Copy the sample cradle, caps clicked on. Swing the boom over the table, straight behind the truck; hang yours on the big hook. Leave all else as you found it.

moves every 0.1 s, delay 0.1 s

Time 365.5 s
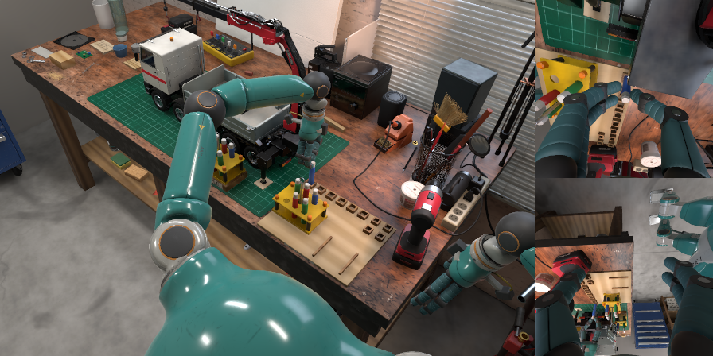C543 R584684370475594523434500425110t500436646i512563647m488563647e630641289 L528701482500600494553505584017t500519646i512486646m488483647e464636449

hold
Lm500500499
L500496500501500500500
L500490500502500500500
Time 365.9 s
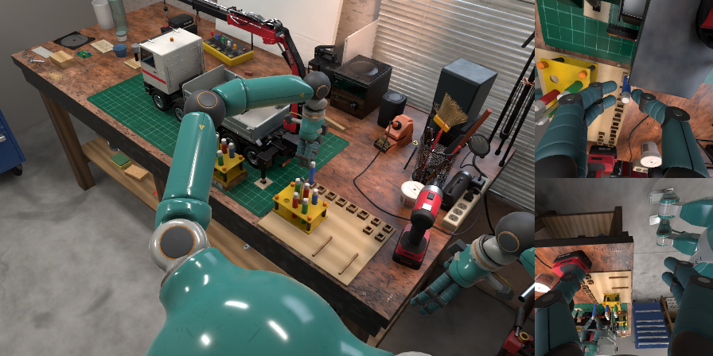C543 R584684370475594523434500425110t500436646i512563647m488563647e630641289 L528700482500600494553505584020t500519646i512482647m488482647e463636449

L499488495504500500500
L499491489504500500500
L499497488503500500500
L499502490
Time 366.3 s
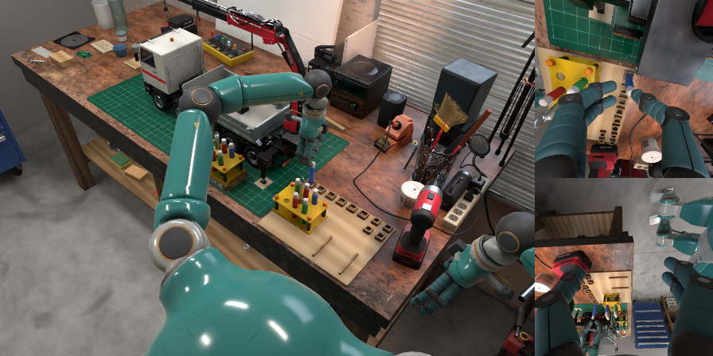C543 R584684370475594523434501425110t500436646i512563647m488563647e630641289 L528696478500600500554500584020t500519646i512482647m488482646e461633448

L499505493
L500506497
L500507500
L500508500
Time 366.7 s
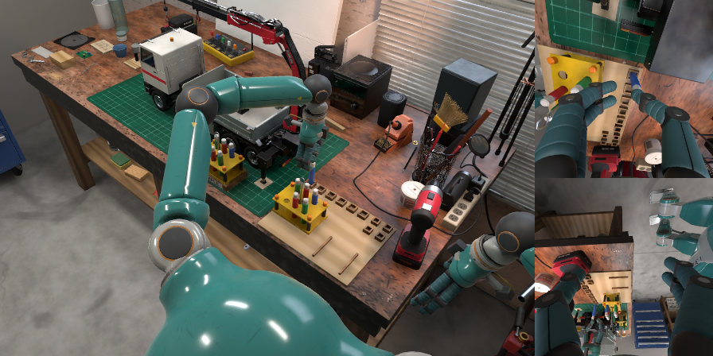C543 R584684370475594523434501425110t500436646i512563647m488563647e630641289 L528698477500600500554500584019t500518645i512482647m488482646e460633448

L499509500
L499510500t500503501
L499511501
L499512501t500506503
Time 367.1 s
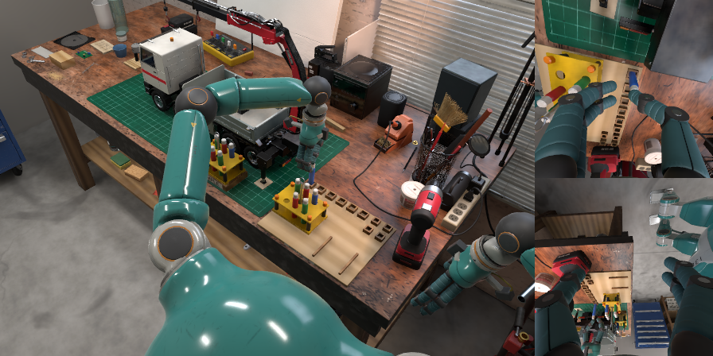C543 R584684370475594523434501425110t500436646i512563647m488563647e630641289 L528699477501600501553499584015t500514643i512482647m488482646e459634448

Lt500508503
Lt500509504
L498511500t500510504
Lt500510505
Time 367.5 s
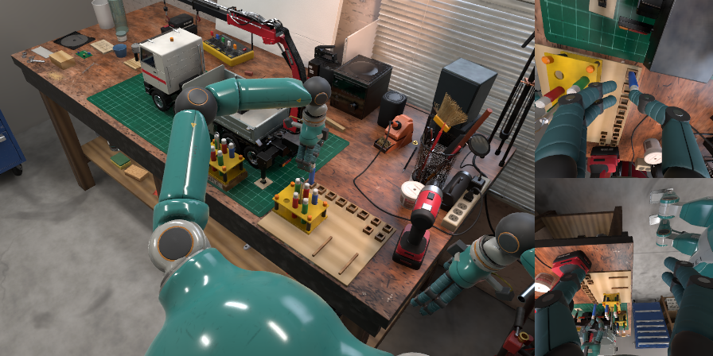C543 R584684370475594523434501425110t500436646i512563647m488563647e630641289 L529699477501600501553498585017t500516643i512482647m488482646e459634448

Lt500510505
Lt500510505
L498507500
L498500500
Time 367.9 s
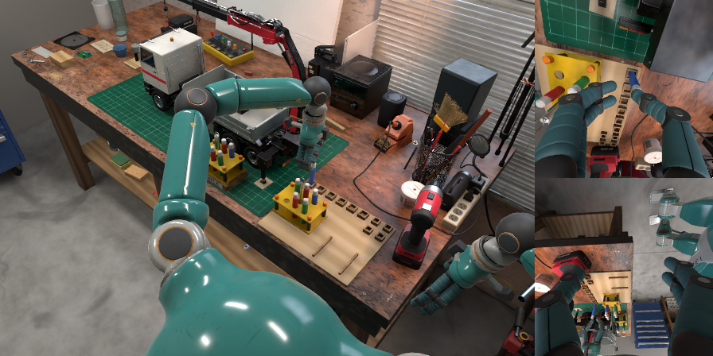C543 R584684370475594523434501425110t500436646i512563647m488563647e630641289 L528698477501600502553498584021t500520646i512482647m488482646e459633448

L499495501
L500493500
L502493502t500498499
L504496505t500494497
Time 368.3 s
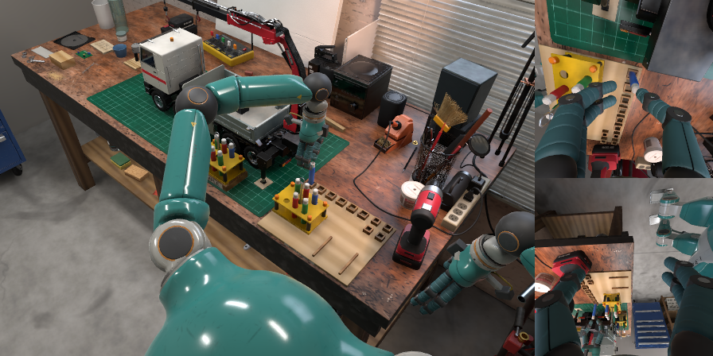C543 R584684370475594523434501425110t500436646i512563647m488563647e630641289 L528696477500600500554500584027t500526648i512482647m488482646e460633448

L505499508t500494497
L506500510t500495498
L506500509
L504500506
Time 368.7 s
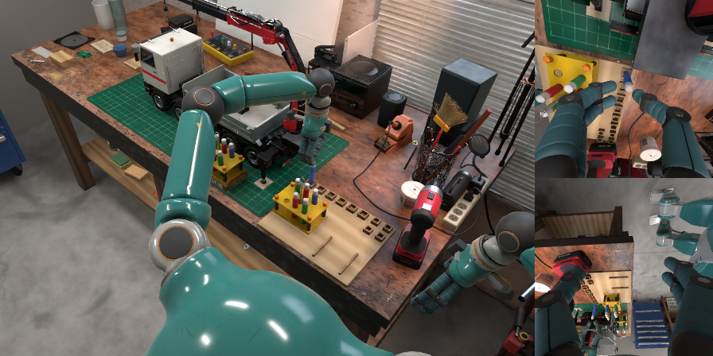C543 R584684370475594523434501425110t500436646i512563647m488563647e630641289 L531696481500600499553501584021t500520646i512482647m488482646e464634448

L502500503
hold
hold
hold
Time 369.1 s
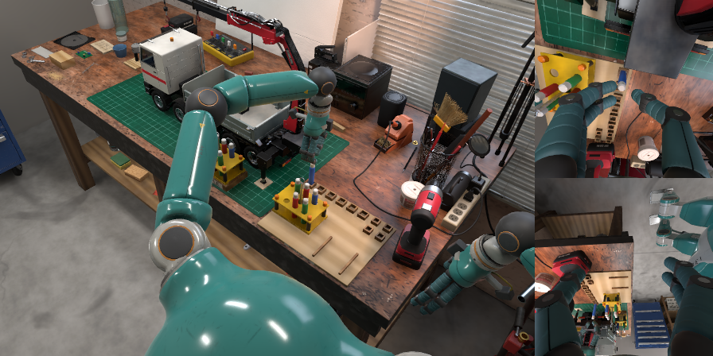C543 R584684370475594523434501425110t500436646i512563647m488563647e630641289 L531696482500600500554500584020t500519645i512482647m488482646e465634448

hold
hold
hold
L501508500e501499499
L501516500
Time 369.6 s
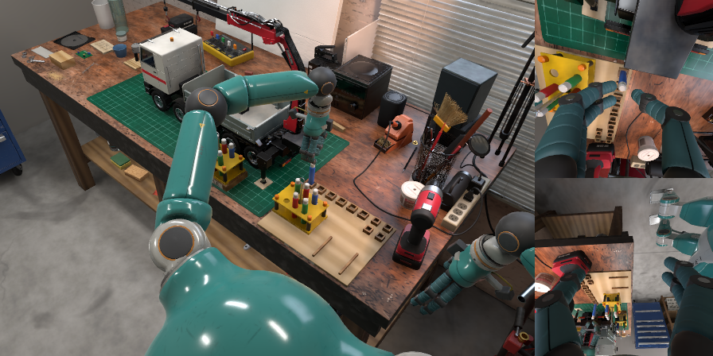C543 R584684370475594523434500425110t500436646i512563647m488563647e630642289 L531697482500600500553500585020t500519645i512482647m488482646e465634448

L500521500
L500521500
L499517500
L500511500
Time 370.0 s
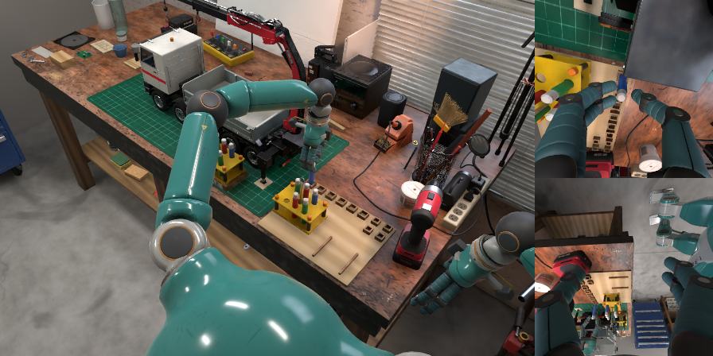C543 R584684370475594523434500425110t500436646i512563647m488563647e630642289 L531705482500600500554500584020t500519645i512482647m488482646e465637449

L500505500
hold
L500501500
Lt500496500i500504500m500503500
Lt500495500i500505500m500504500
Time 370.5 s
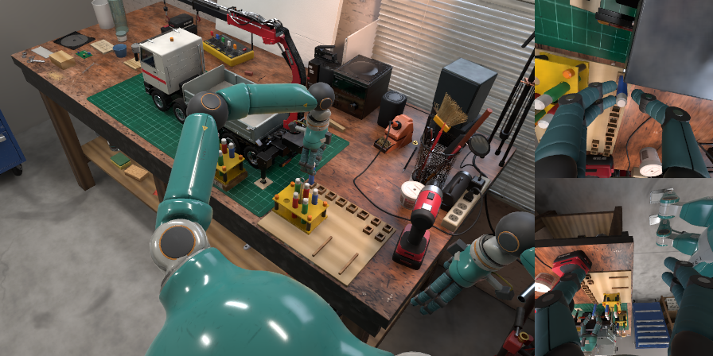C543 R584684370475594523434500425110t500436646i512563647m488563647e630642289 L531707482500600500554500584019t500518645i512483647m488482646e465637449

Lt500495500i500505500m500504500
Lt500495500i500505500m500504500
Lt500495500i500505500m500504500
Lt500495500i500505500m500504500
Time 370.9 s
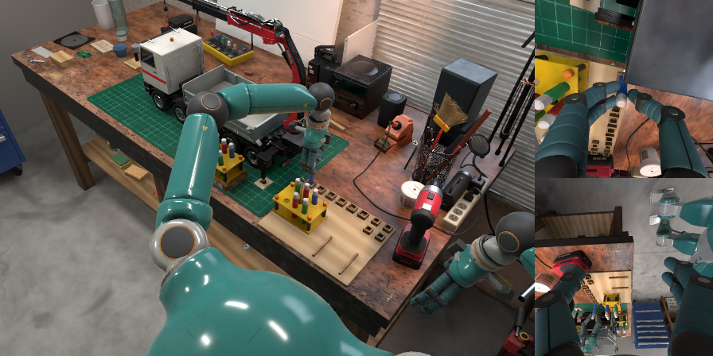C543 R584684370475594523434500425110t500436646i512563647m488563647e630642289 L531707482500600500554500584008t500513646i512488647m488487646e465637449

Lt500500499i500501500m500505500
Lt500497498i500503498m500501499
L500499500t500495498i500504498m500502499
L500491500m500500499
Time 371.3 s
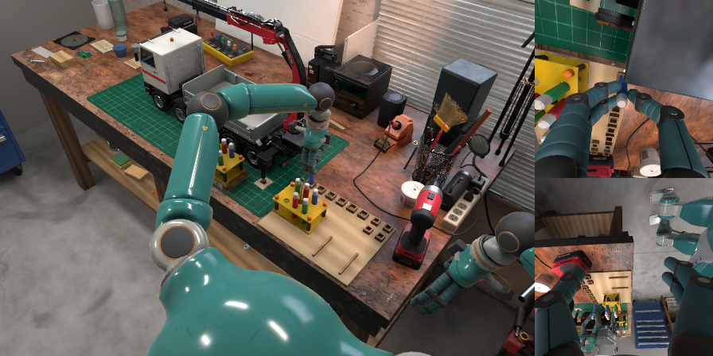C543 R584684370475594523434500425110t500436646i512563647m488563647e630642289 L531707482500600500554500584007t500512645i512489647m488488646e465637449

L500481500t500496499i500502499
L500470500m500502499
L499461499i500503499
L492459497500504500500
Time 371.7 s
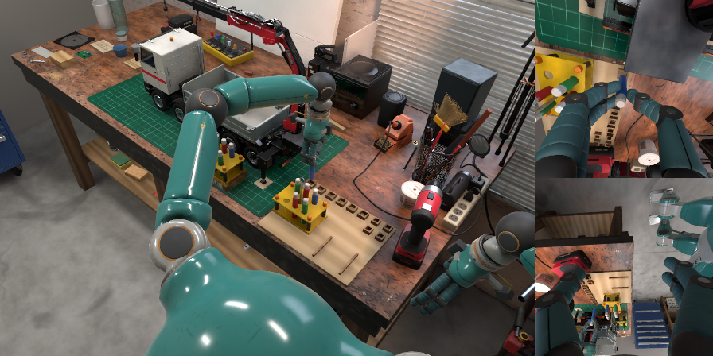C543 R584684370475594523434500425110t500436646i512563647m488563647e630642289 L531695481500600500554500584006t500511646i512489647m488488646e465633448

L482464494500508500500
L469479486500513500500
L461493477500516500500e454493495
L464500466500518501500i500504499e454495493
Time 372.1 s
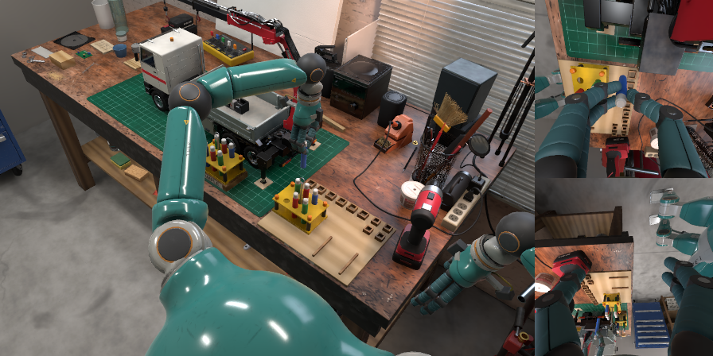C543 R584684370475594523434500425110t500436646i512563647m488563647e630642289 L519685476500600500567499574006t500511646i512489647m488488646e451629446

L473501457499518501500t500496498m500503499e463498493
L486501455499516501500e475498494
L495502459499514501500
L500508471499511500500
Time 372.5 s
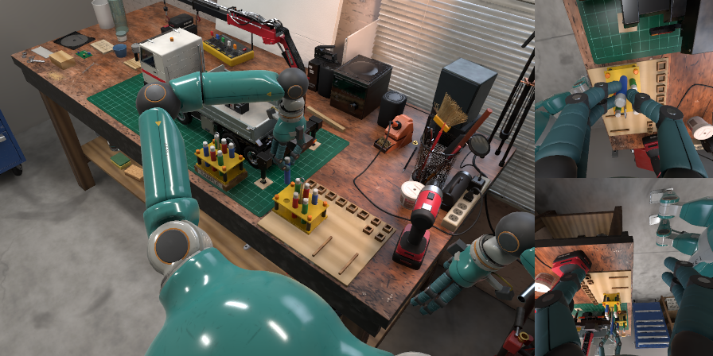C543 R584684370475594523434501425110t500436646i512563647m488563647e630641289 L512685458500600501583500555006t500511645i512489647m488488646e439627443

L501516484499507500500
L501517494
L501512498499501500500
L500507500
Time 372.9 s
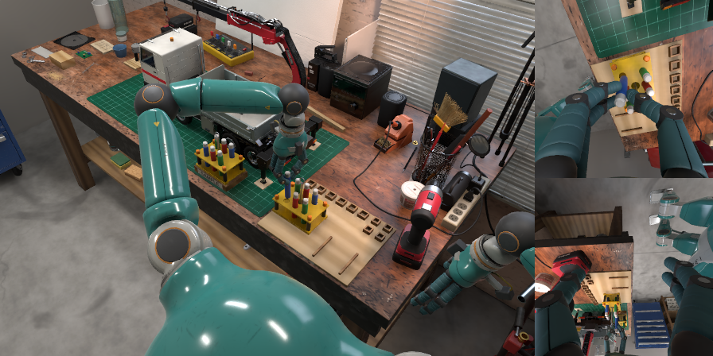C543 R584684370475594523434500425110t500436646i512563647m488563647e630641289 L513691453500600500587500550006t500511645i512489647m488488646e439629444

L500504500
L500502500
L500502500
hold
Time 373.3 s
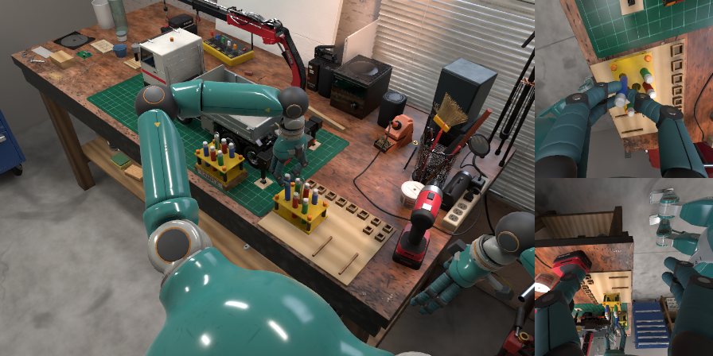C543 R584684370475594523434500425110t500436646i512563647m488563647e630641289 L513692453500600500587500550006t500511645i512489647m488488646e439630444

hold
hold
L501500501500500501500
L501502501499500504500
L501504500499500505500
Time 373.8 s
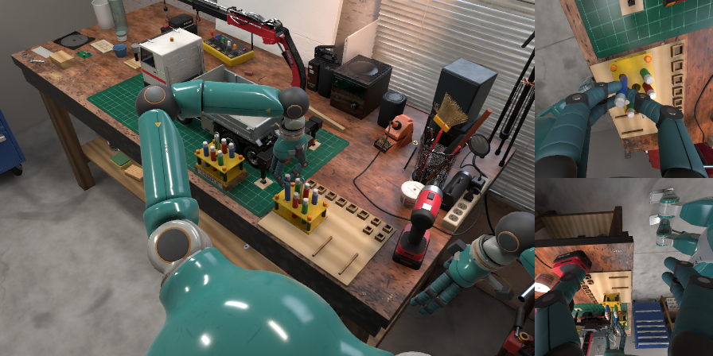C543 R584684370475594523434501425110t500436646i512563647m488563647e630641289 L513693453498600499587503550006t500511645i512489647m488488646e441630444

L501505500499500503500
L501505500
L500505501
L500504500
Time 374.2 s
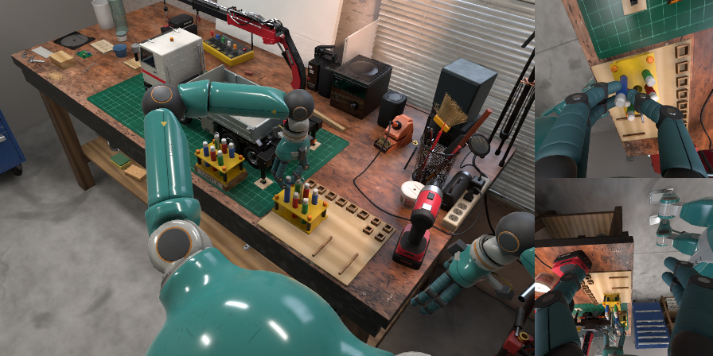C543 R584684370475594523434500425110t500436646i512563647m488563647e630641289 L513695453495600498587506550006t500511645i512489647m488488646e442630445

L500502500
hold
hold
L499506500
L500512500
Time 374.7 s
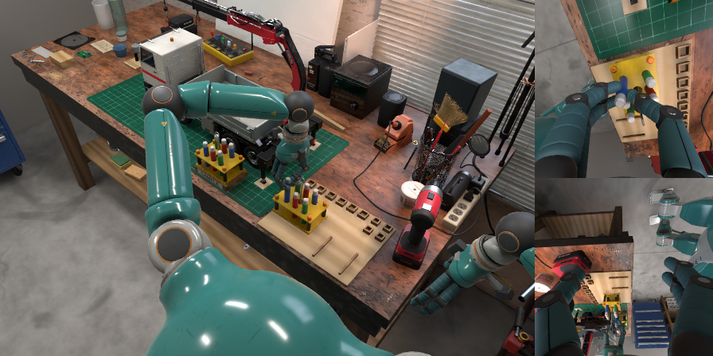C543 R584684370475594523434500425110t500436646i512563647m488563647e630641289 L513695453495600498587505550006t500511645i512489647m488488646e442631445

L500516500
L500517500
L500515500e501502501
L500511500t500498499
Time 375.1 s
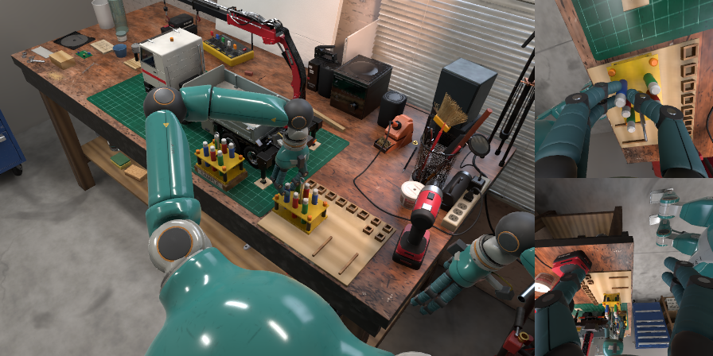C543 R584684370475594523434500425110t500436646i512563647m488563647e630642289 L513702453495600498587506550006t500511645i512489647m488488646e443633446

L500505500t500499500i500501500m500501500
Lt500501500i500499500m500499500
Lt500502500i500497500m500497500
Lt500503500i500496500m500496500
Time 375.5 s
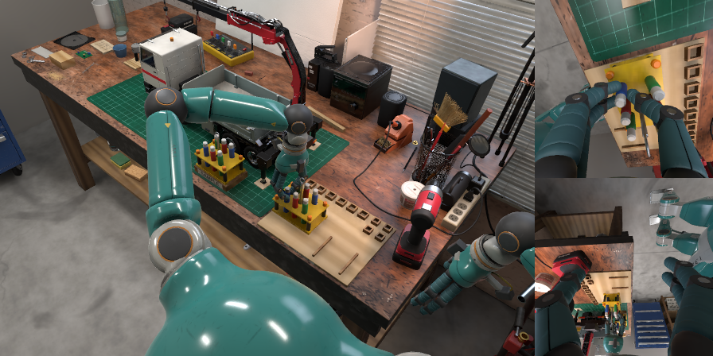C543 R584684370475594523434501425110t500436646i512563647m488563647e630642289 L513704453495600498587505550008t500513645i512488647m488487646e443633446

Lt500503500
Lt500503500i500497500
Lm500500501
Lm500501500
Lm500501500
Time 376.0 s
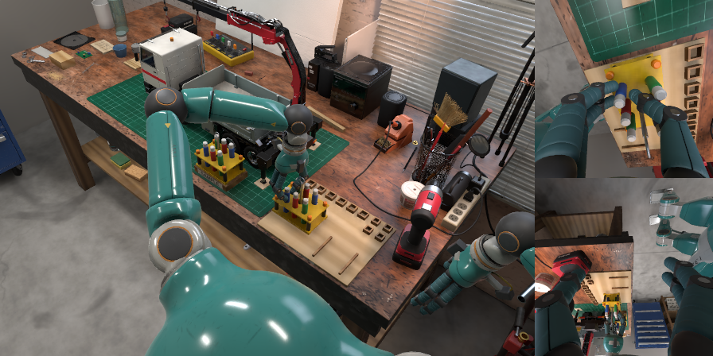C543 R584684370475594523434500425110t500436646i512563647m488563647e630642289 L513704453495600498587505550015t500516645i512484647m488484647e443633446

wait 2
L500492500
L500483500
L500473500t500501500
L500467500
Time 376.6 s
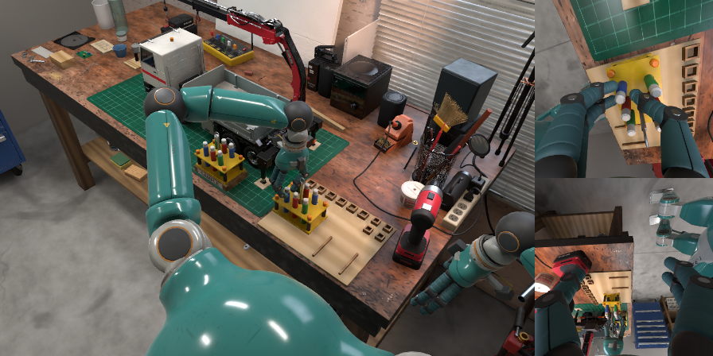C543 R584684370475594523434500425110t500436646i512563647m488563647e630642289 L513700453495600498587505550015t500516645i512484647m488484647e442631445

L500465499
L499467501499500499500t500504500i500497500m500496500e496489494
L492472506495497490500t500512500i500488499m500487500
L485477512490494481500t500520500i500480499m500480500
